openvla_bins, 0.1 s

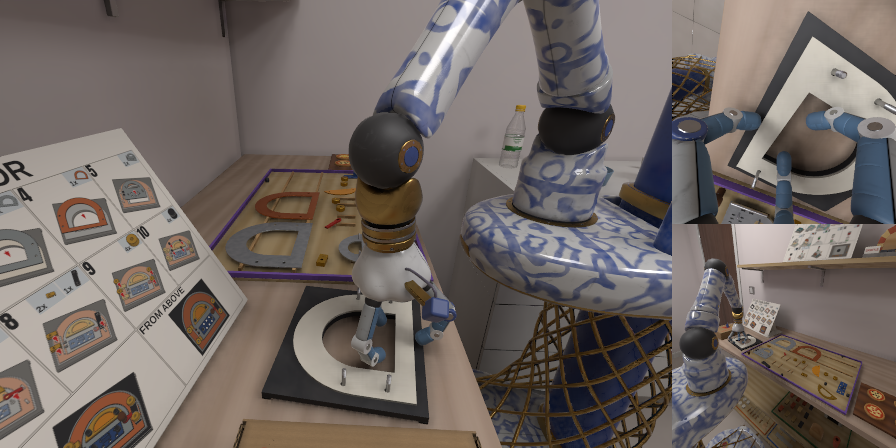R 75 151 459, 10 89 44, -98 2 19, 55, tips 0 -36 136, 30 17 136, -30 18 137. Base. Camera 348, 1 -91 -42

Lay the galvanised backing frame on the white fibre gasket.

128 123 126 126 125 135 98 128 129 128 128 128 128 128 128 128 128 128 128
